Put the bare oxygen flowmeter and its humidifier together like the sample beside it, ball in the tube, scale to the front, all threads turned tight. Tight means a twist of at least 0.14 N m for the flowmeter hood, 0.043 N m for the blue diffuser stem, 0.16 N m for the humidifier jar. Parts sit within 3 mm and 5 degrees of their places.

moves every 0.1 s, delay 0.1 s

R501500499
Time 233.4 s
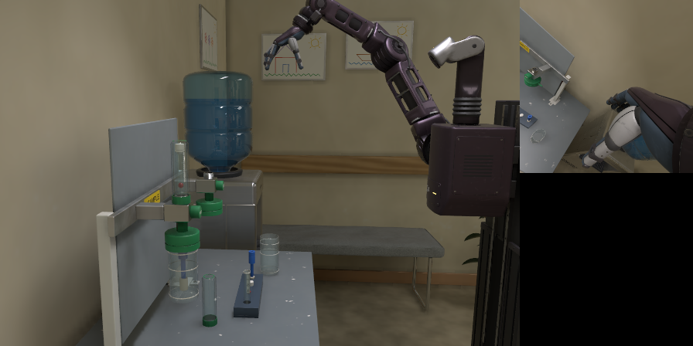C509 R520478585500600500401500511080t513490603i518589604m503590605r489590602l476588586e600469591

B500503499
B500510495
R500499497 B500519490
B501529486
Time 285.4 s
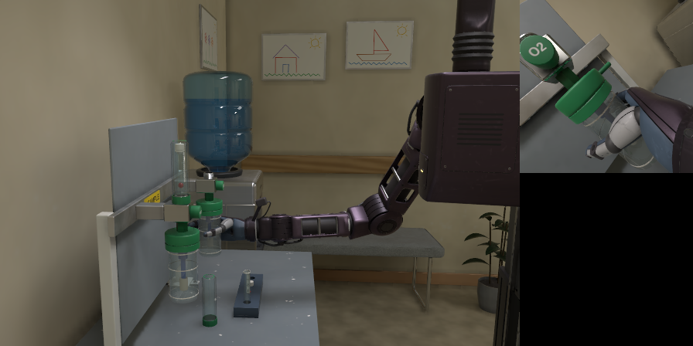C509 R465582515418507443443500582069t513497604i518578605m504579605r489580603l477579590e580575523

R516498519t500503500
R520498522t500506501
R520497524
R520497517t501508501
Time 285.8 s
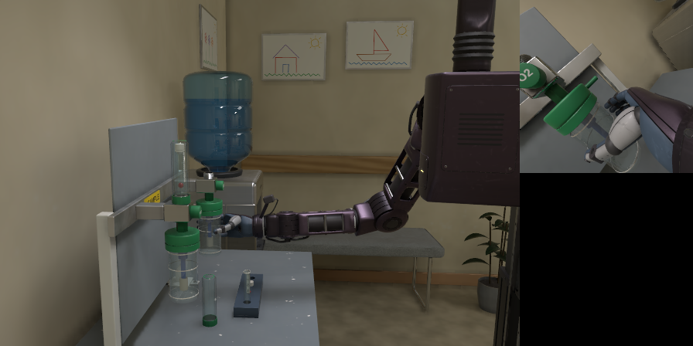C509 R472582522418507444444501583072t512494604i518578605m504579605r489580603l477579590e587573528

R520498502t501510501
R516499492t502509501
R509499492t500501500
Rt500497500
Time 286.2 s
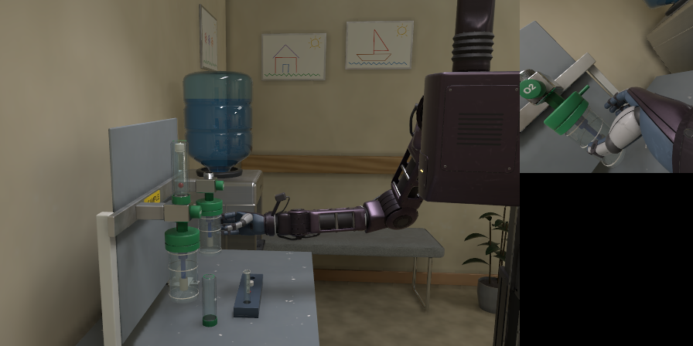C509 R478581523417507444444500583062t513504605i518578605m504579605r489580603l477579590e593573530

hold
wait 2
R501500498
R502500491e502505493
R501500484e502506491
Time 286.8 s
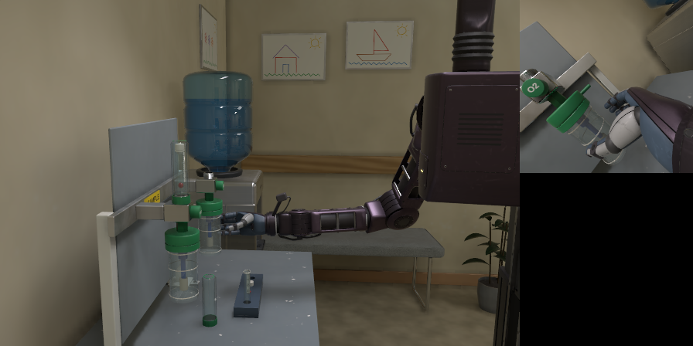C509 R478581522418507444444500583065t513500605i518578605m504579605r489580603l477579590e593574529

R492500482e492505490
R481501485e481503491
R475502486e475502489
R474502484
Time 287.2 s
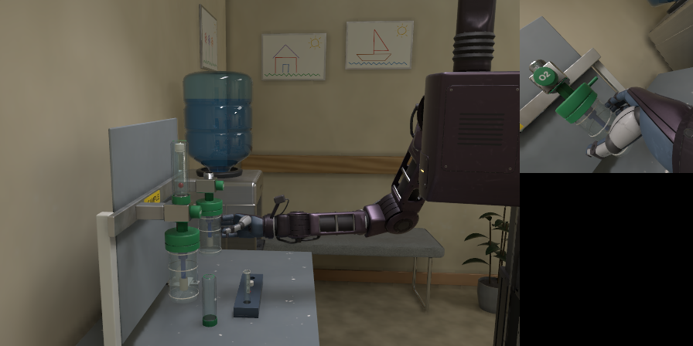C509 R474582517417507444444500583067t513500605i518580605m504580605r489580603l477579590e587575525

R476501490
R480501499
R489500507
R499499513
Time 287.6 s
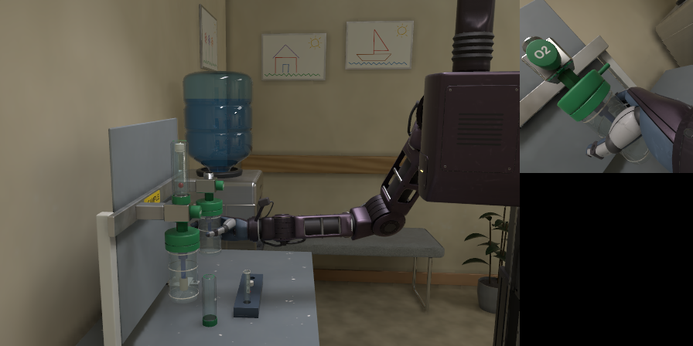C509 R465582515418507444444500583066t513500605i518578605m504579605r489580603l477580590e580575522

R511498517
R518498520
R521498523t500506501
R520497522
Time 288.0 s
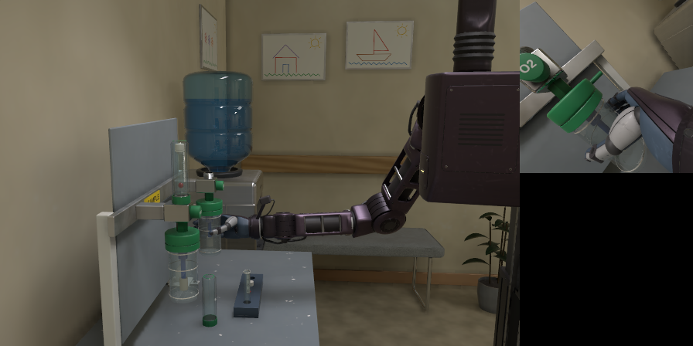C509 R469582520418507444444500583071t512495604i518578605m504579605r489580603l477579590e585574527

R520497511t501509501
R519499496500501500500t501510501
R511499484501505500500t501505500
R501499481501510499500t500499500
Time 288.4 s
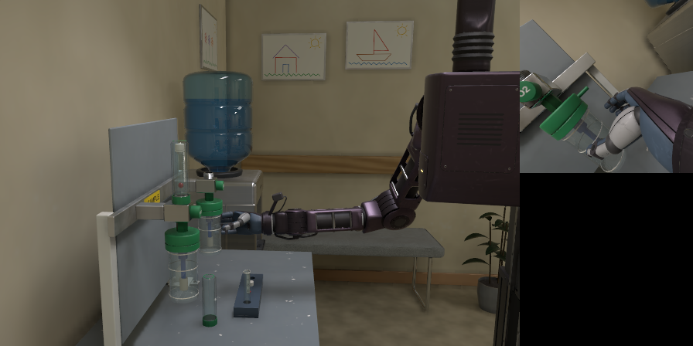C509 R477582523417507445445501583063t513503605i518578605m504579605r489580603l477579590e592574528

R490500484501515498500t500497500
R485501489501516498500t500505500i500495500m500495500r500496500l500495502e484512473
R487501493501513499500t500505500
R491500496501509499500i500495500m500495500r500496500l500495501
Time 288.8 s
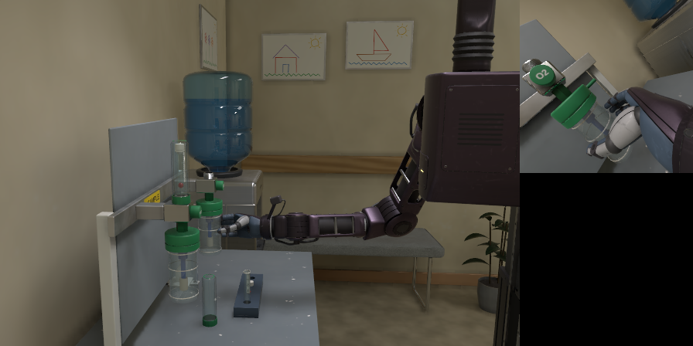C509 R473582518408509461461500592059t513504605i518576605m504577605r489578603l477577591e587578520

Rt500501500i500495500m500495500r500496500l500495500
R498499500500502500500t500499500i500495500m500495500r500496500
Ri500495500m500495500r500496500l500496500
R499500499500500500500i500499500m500495500r500495500l500495500
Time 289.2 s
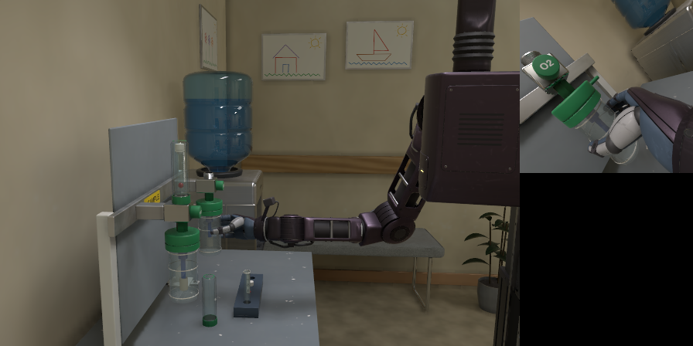C509 R471582518406510467467500594054t512504604i518570605m504571605r489573603l477571592e586579518

R500500499500496500500m500495500l500495500
R499500500500490500500t501509500i500496500m500499500r500493500l500498500
R498500501500479500500t501519499i500491499m500497499r500495500
R496499502500469500500t501526498i500488499m500495499r500497499
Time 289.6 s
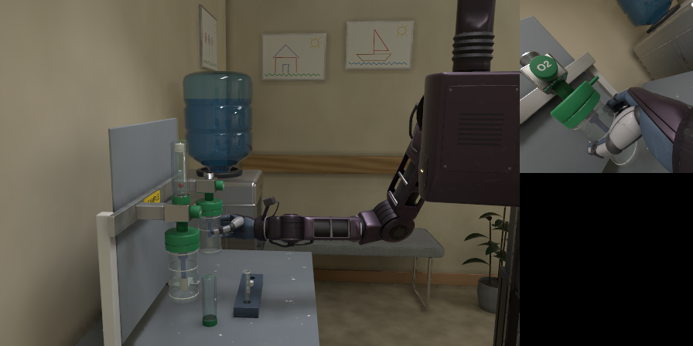C509 R471582518409510459459500591052t513504604i518569605m504569605r489569603l477566592e586576524

R496499503500463500500m500494499
R495499503500461499500t501525497i499487499m500493499l500498500
R495500502500461499500
R494500502501462499500
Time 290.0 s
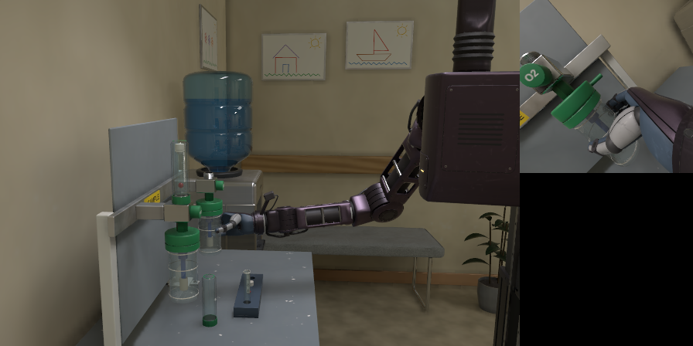C509 R471582518440510421421500561050t513505605i518568605m504569605r489569602l477566592e578565535

R495500501500466500500
R496500500500471500500
R497500500500478499500
R499499499501485499500
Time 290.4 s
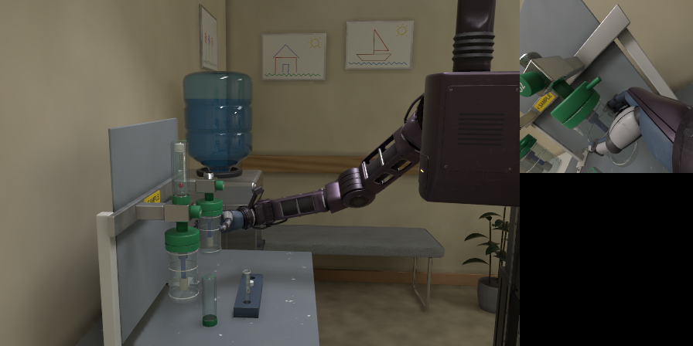C509 R470582518477510403403500523051t514505605i517568605m504568604r489568602l477565592e558556532

hold
R501498501500496500500t498526496i500489498l500499500
hold
hold
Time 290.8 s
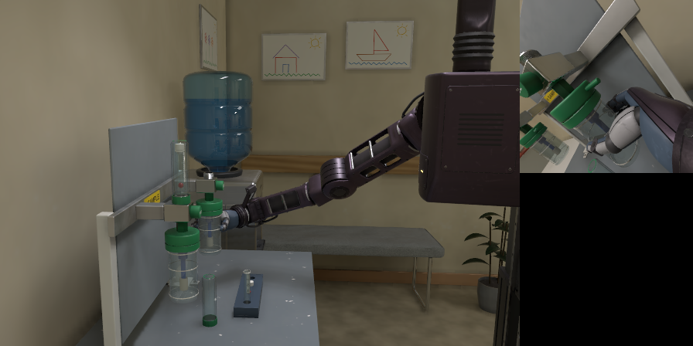C509 R470582518486510402401500514050t514504605i517567605m504568605r489568602l477565592e552552529

hold
R502498506t498517499i500493500m500497500
R503498510t500504500i500498500m500499500r500499500
R505498516500502500500t500499500i500501500m500501500r500502500l500502500
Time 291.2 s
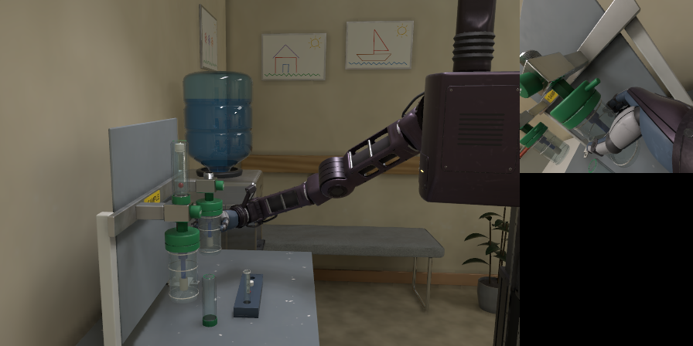C509 R470582518486510401401500514052t513503605i517567605m504568605r489568602l477565592e548550528

R509497520500507500500t500497500i500503500m500503500r500504500l500505500
R512497520500510500500t500494500i500509500m500509500r500510500l500507500
R515495519500512500500t500493500i500513500m500512500r500512500l500514498
R513495520500514500500t500497500m500510500
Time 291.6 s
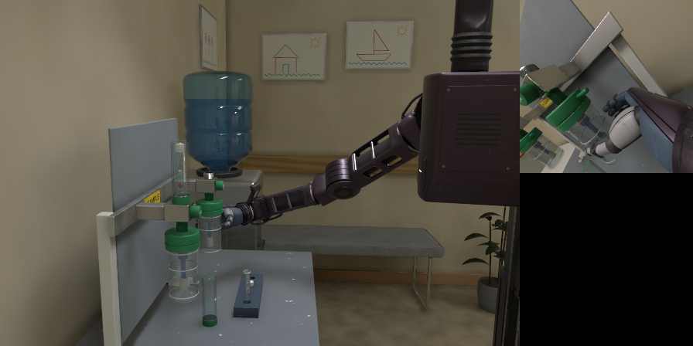C509 R473581527477510403403500523062t513499605i517573605m504574605r489575602l477571592e563556536

R511497517500512500500i500506500r500505500
R508497512500509500500t499501500l500503499e521509505
R504498506
hold
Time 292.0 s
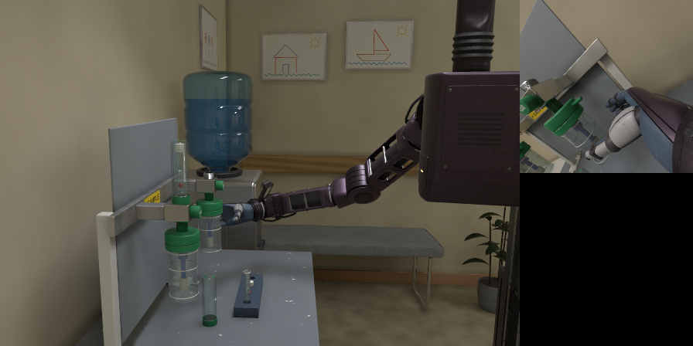C509 R476580533463510408407500537072t513497605i517582605m504581605r489582602l477581589e573559539

hold
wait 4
R501500498
hold
hold
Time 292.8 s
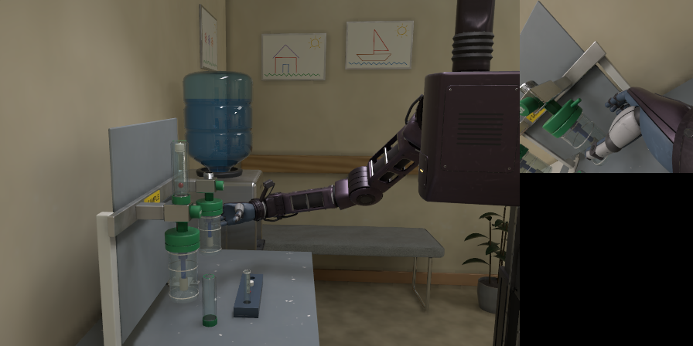C509 R476580533462510408407500538071t512497605i517582605m504581605r489582602l477582589e573560539

hold
Rm500499500
Rt500498500i499502500m500490499r500494500l500499500
Rt500495499i497505499m500467486r501472494l501483504
Rt500493499i496506499m501460470r502456475l505460495
Ri496505499m502469461r502461461l506453473
Rr502480461l503469459
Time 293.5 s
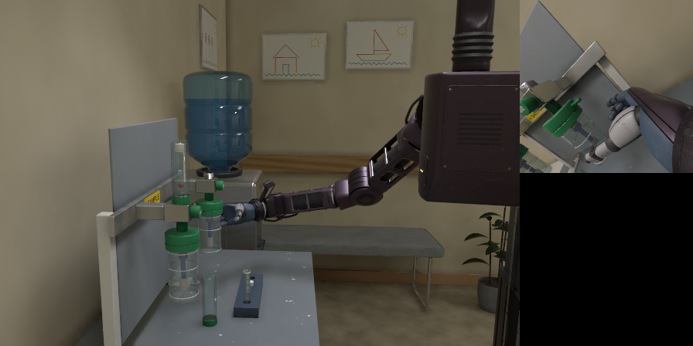C509 R476580533462510408407500538062t512491604i514588604m504544584r490545587l480552590e573560539

Rl501490469
Rt500499500m500499495
Rr500500498l500501496
Rm500500499r500500499l500501497
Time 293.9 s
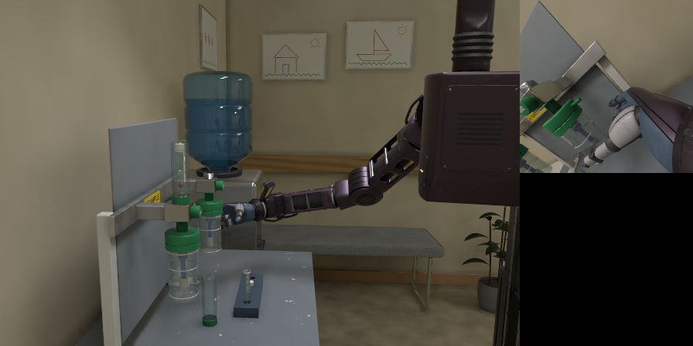C509 R476580533462510408407500538060t512490603i512587604m505537563r492534556l482532553e573560539

hold
R503501498502499501500t500508501i500492499l501500499
R507504496505497503500t500512497i500488494
R514506495510494506500t500515491i500487490
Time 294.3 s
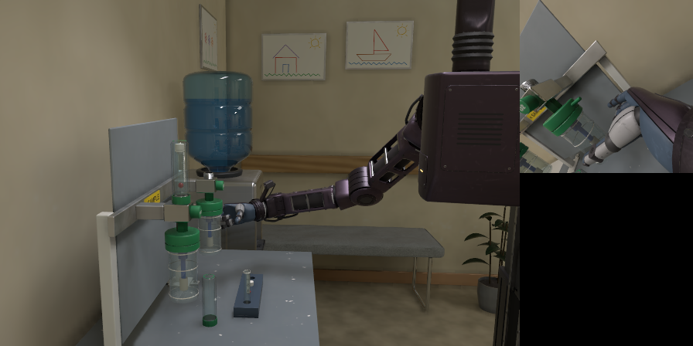C509 R477581533464512408407498536048t513497604i512579604m505537562r492534555l482533550e573560539

R520507496515490509500t500512487i500489487
R524507497519487512500t501510489i501490492
R523507497520486513500t501511494i501490496
R521506496520486513500t501510498i501494500
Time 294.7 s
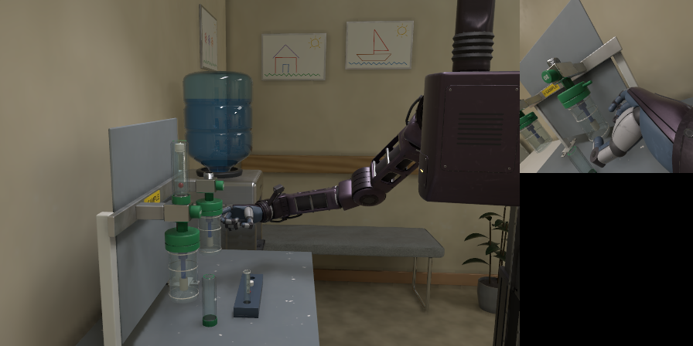C509 R486584531475529408404478519026t513512591i513565592m505537562r492534555l482533550e576560540

R519506494521486513500t500503499i501496499l500500499
R517506491521486513500t500501500i500497500
R514506488521486513500t500501500i500498500
R512506487520486512500
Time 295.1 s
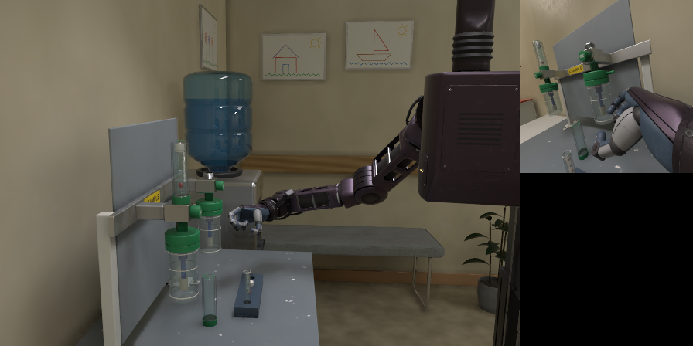C509 R493588529485552416409460492019t514516591i514560591m505537562r492534555l482533550e577559541

R510506486521486512500i500498499
R508506485521486513500t500506499i501493498m500500498r500500498l500500499
R507506484521486513500t500502499i500498499m500499500r500501500l500500501
R506505483520486513500t500501500i499502501m500500501r500500501l500500501e503496505
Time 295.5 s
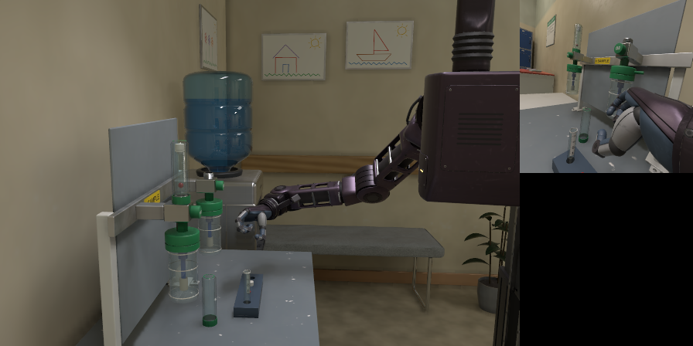C509 R496591524489572431421452463013t514521590i515556590m505537561r492534554l482533549e579559542

R505505483520486512500t500498500i499504501m500500501r500500501
R503505483521486513500
R502505483521486513500
R502506483521486513500
